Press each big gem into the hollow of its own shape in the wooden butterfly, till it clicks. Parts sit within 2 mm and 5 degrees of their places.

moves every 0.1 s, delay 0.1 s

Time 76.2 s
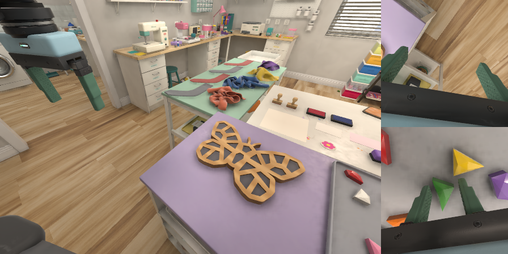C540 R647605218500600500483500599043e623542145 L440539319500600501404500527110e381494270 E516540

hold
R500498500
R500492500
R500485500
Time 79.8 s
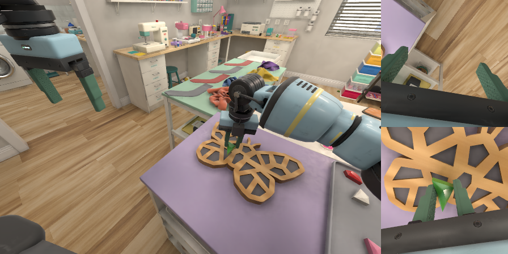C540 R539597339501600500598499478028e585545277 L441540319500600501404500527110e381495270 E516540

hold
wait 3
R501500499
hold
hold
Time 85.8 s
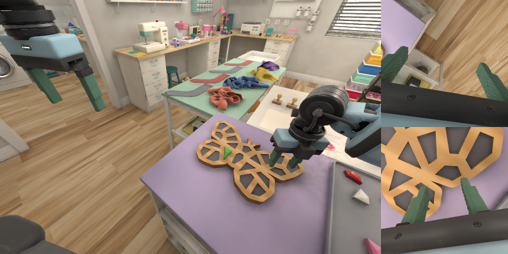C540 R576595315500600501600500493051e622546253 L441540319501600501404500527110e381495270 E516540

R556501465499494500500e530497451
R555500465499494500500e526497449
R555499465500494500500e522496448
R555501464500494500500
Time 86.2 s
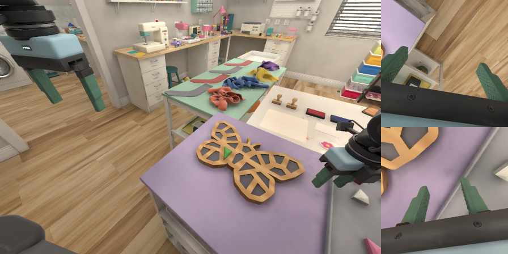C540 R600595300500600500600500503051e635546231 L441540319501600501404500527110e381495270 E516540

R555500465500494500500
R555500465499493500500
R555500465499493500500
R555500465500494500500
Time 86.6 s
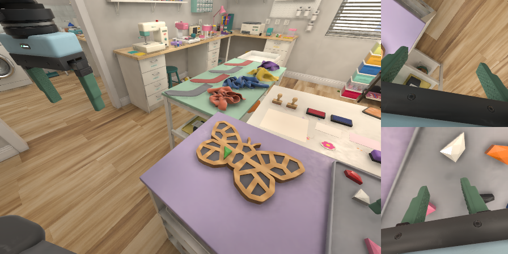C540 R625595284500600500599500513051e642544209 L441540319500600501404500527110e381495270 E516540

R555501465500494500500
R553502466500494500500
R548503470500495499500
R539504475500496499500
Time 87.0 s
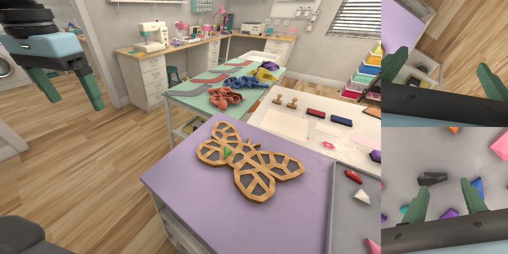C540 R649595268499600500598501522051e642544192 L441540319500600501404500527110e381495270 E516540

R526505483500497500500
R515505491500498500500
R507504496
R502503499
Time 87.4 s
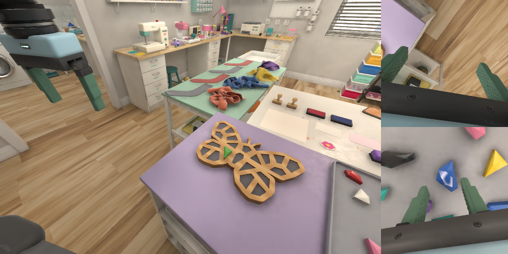C540 R661597260499600500596500527051e641543186 L441540319500600501404500527110e381495270 E516540

hold
hold
hold
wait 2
R499500501
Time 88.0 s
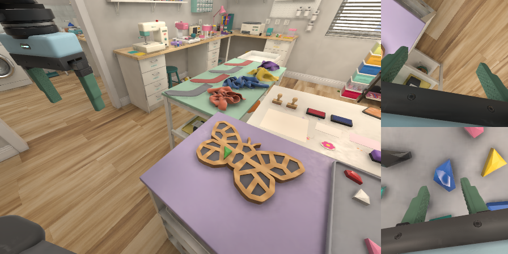C540 R662598260500600500596500527051e641544186 L441540319500600501404500527110e381495270 E516540

hold
hold
hold
R499504502
R498509503500499500500
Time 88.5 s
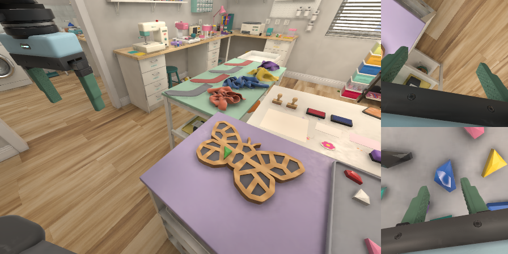C540 R662598260500600500596500527051e642544186 L441540319500600501404500527110e381495270 E516540

R498513503
R499515503500499500500
R499514502
R500510501
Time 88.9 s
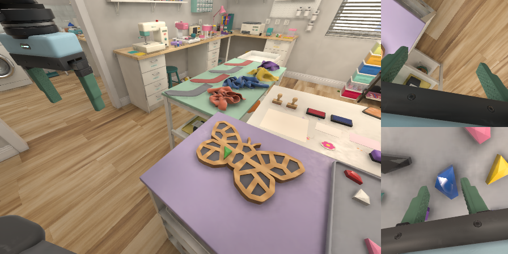C540 R661603262500600500596500528051e642544187 L441540319500600501404500527110e381495270 E516540

R500506500
R500503500500500500476
hold
hold
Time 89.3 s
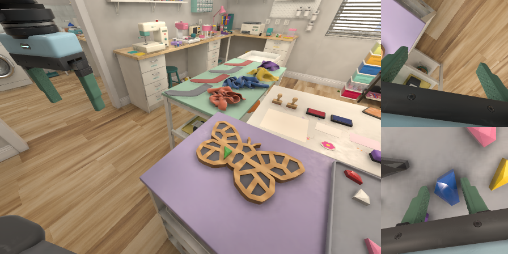C540 R661606262500600500596500528050e642545187 L441540319500600501404500527110e381495270 E516540

hold
R500499500
R500494500
R499486500
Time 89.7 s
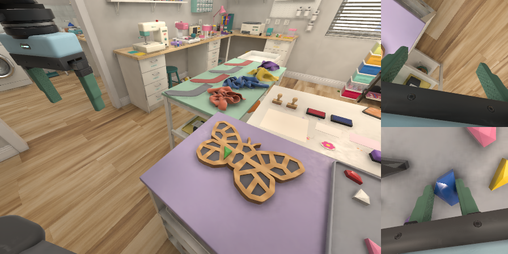C540 R661606262500600500596500528035e642545187 L441540319500600501404500527110e381495270 E516540

R497478501500499500500
R493474503500497500500
R483477509500492500500
R471483515500487500500
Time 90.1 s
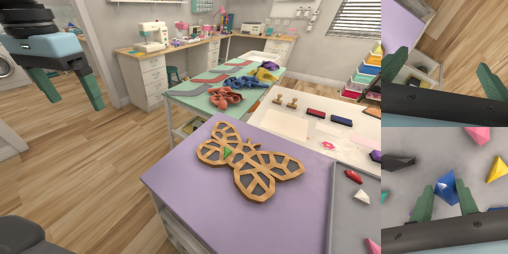C540 R659597263500600500595500530035e642544187 L441540319500600501404500527110e381495270 E516540

R457491522500482500500e503498517
R448497526500478500500e502497524
R443500529500476500500
R442501530500475500500
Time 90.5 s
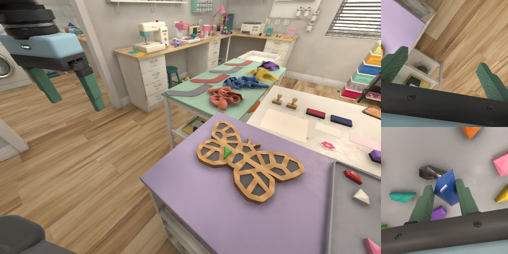C540 R642593272500600500584500554035e642543194 L441540319500600501404500527110e381495270 E516540

R443500530500475500500
R442500530500475500500
R442500530500475500500e492500546
R442500530500475500500e488499549
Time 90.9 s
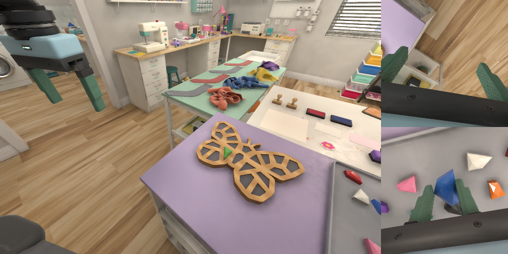C540 R616593285500600500558500581035e641545212 L441540319500600501404500527110e381495270 E516540

R442499530500475500500e483500552
R442500529500476500500e479501552
R442500530500476501500e474500552
R442500530500475501500e470501550
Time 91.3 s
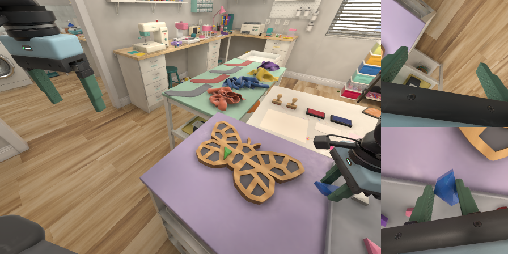C540 R590593298501600500524500597035e634545235 L441540319500600501404500527110e381495270 E516540

R442499530500475500500e465499549
R442500530500475500500
R442500531501475500500
R442500530501475500500
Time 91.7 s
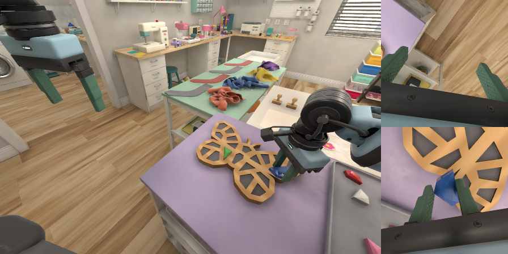C540 R565593311500600499486501599035e618545256 L441540319500600501404500527110e381495270 E516540

R443501530501475500500
R443502530500476500500
R447504527500478500500
R455507524501481501500
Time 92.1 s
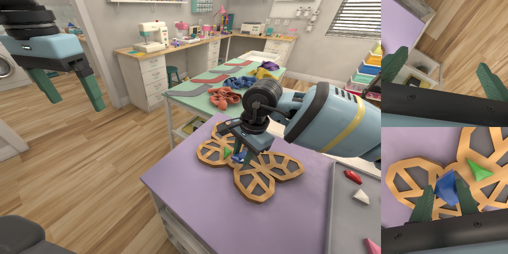C540 R539594324501600499450501587035e596545273 L441540319500600501404500527110e381495270 E516540

R469510517501486501500
R482511510501492500500
R493509505501496500500
R498506502
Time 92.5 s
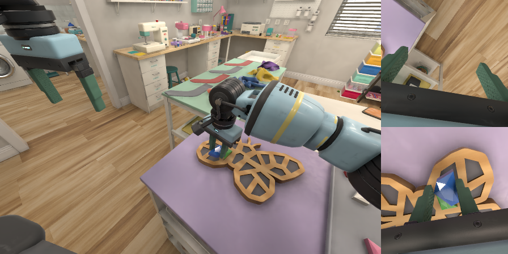C540 R524598331500600500432501573035e580546279 L441540319500600501404500527110e381495270 E516540

R500503501
hold
hold
R500505500
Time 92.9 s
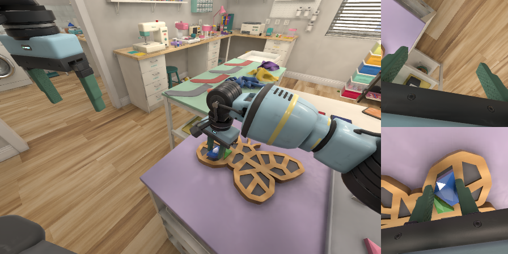C540 R523599332500600500431500572035e579547279 L441540319500600501404500527110e381495270 E516540

R501510500499501501500
R501510499
R500507499
R501504500
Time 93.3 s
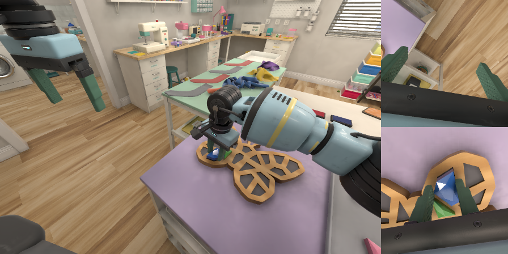C540 R524603332499600499432500573035e580549279 L441540319500600501404500527110e381495270 E516540

R502502501
R501502502
R500502503
R498502501
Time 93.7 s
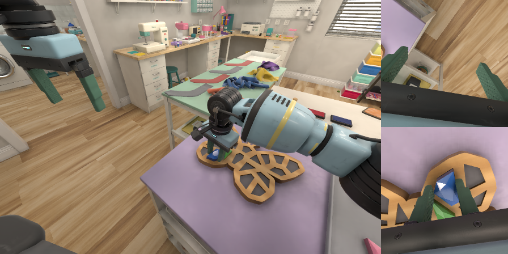C540 R524604332499600499432500573035e580549279 L441540319500600501404500527110e381495270 E516540

R498503500
R499503498
R500504498
R501503499
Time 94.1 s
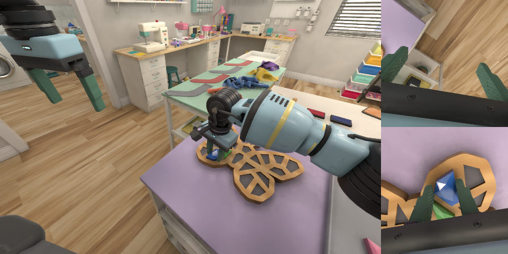C540 R523604332499600499432500573035e579549279 L441540319500600501404500527110e381495270 E516540

R501505501
R501507501
R500510501
R500512500
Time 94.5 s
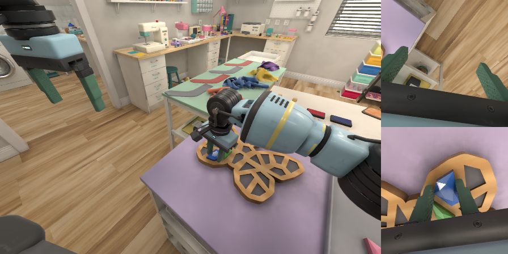C540 R524604332499600500432500573035e580550279 L441540319500600501404500527110e381495270 E516540

R500513500
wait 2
R501508500
R501504500
R500501500
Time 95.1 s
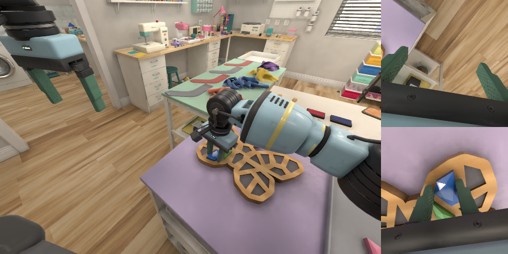C540 R524605332499600500432500573035e580550279 L441540319500600501404500527110e381495270 E516540

R500499500
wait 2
E493501
E471503
E439506
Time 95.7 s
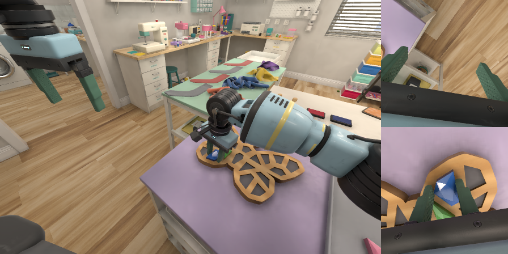C540 R523604332499600499431500573035e579549279 L440540318500600501404500527110e381495269 E515540

E405509
E378511
E363513
E362513
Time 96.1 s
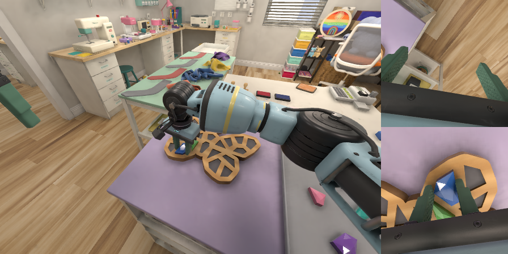C542 R487604333500600499411500545035e558549303 L414539292500600501400500493110e375494226 E496542

E375512
E401509
E436506
hold
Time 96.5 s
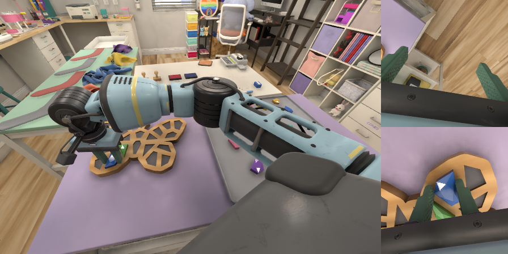C545 R435603310500600499400500491035e511548322 L394538237500600501419500441110e396493159 E464545

hold
hold
hold
hold
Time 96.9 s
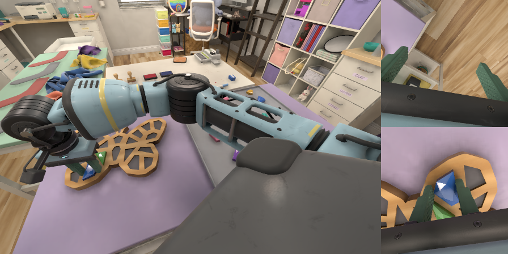C546 R426603302500600499402500480035e501548322 L394538224500600501427500432110e405493148 E457546

hold
R500499501500500500510
R500499501500500500505
R500499500
R500497499
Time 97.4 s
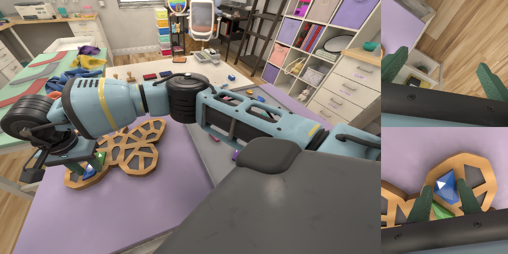C546 R426602302500600499402500480040e501547322 L394538224500600501427500432110e405493148 E457546

R500493499
R500487500
R501482501
R506483504500503500500
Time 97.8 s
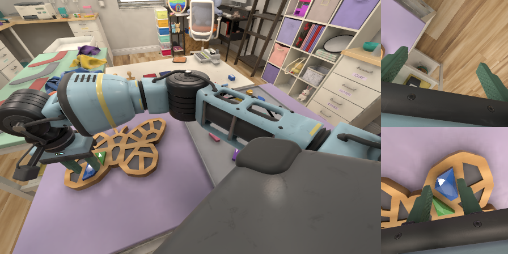C546 R426598302500600499402500480040e501546322 L394538224500600501427500432110e405493148 E457546

R512488509500506500504
R523493518500512500500
R534497526500518500500
R544499533500522500500
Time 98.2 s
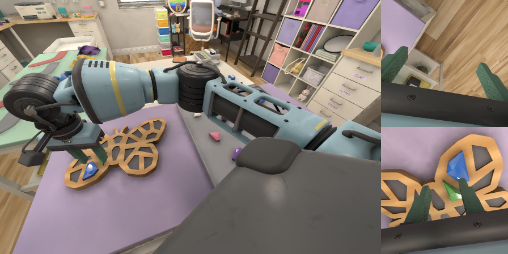C546 R434593308500600499400500493044e506543327 L394538224500600501427500432110e405493148 E457546

R549500536500524500500e551499530
R551500538500526499500
R551500538500527499500
R551500538500527499500
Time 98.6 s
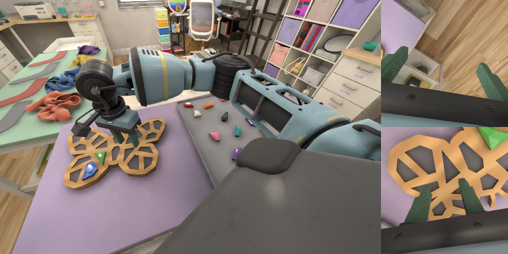C546 R455593324500600500405500531044e527543340 L394538224500600501427500432110e405493148 E457546

R552500539500526500500
R552500539500526500500
R551501538499526499500
R551501538499526499500e552498500
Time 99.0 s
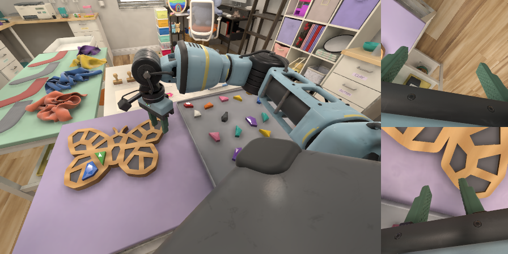C546 R477593341500600500425500566044e552544346 L394538224500600501427500432110e405493148 E457546

R551500539500526500500e550496497
R551500539500526500500
R551500538500526499500
R550499538500526499500
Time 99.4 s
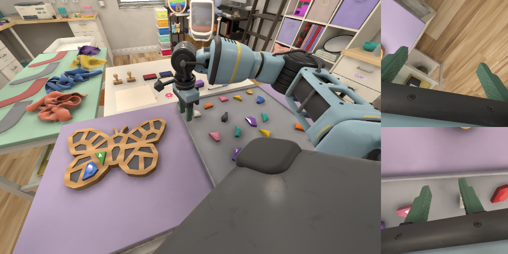C546 R500593358500600499456501590044e574544345 L394538224500600501427500432110e405493148 E457546

R551500538500526500500
R551501538500526500500
R551500539501526500500
R550500539501526500500
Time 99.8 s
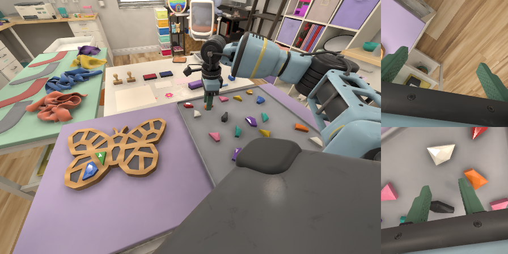C546 R523593375500600499495501600044e589544340 L394538224500600501427500432110e405493148 E457546

R551500539500527500500
R551500538500526500500
R551501538500526499500e508497496
R547503536500524499500e503497498
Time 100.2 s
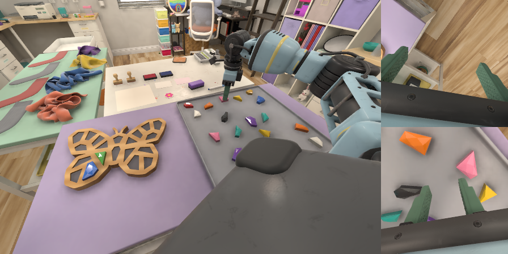C546 R545593393500600500535501594044e598543337 L394538224500600501427500432110e405493148 E457546

R541504532501521500500e500498501
R531506524501516500500
R519506515500511500500
R509506508
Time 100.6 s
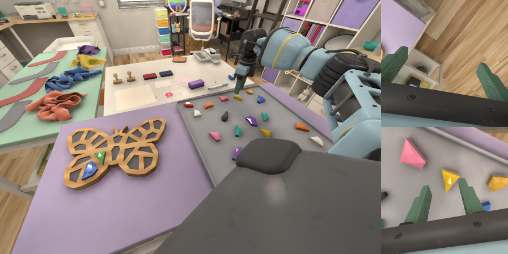C546 R562595405500600500560501580044e598542336 L394538224500600501427500432110e405493148 E457546

R503505504501501499500
R500503501
R499501500500500500500
hold
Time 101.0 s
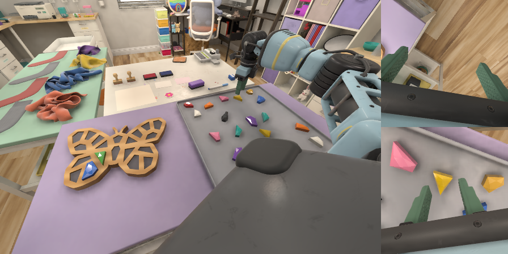C546 R563596406500600500563500578044e597542337 L394538224500600501427500432110e405493148 E457546

hold
R499503500
R499508500
R500512500
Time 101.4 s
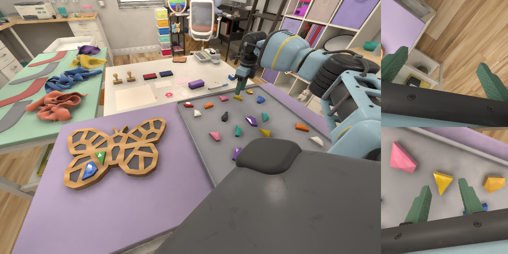C546 R563597406500600500563500578044e597543337 L394538224500600501427500432110e405493148 E457546

R500514500
R500513500500499500500
R500510500
R500506500
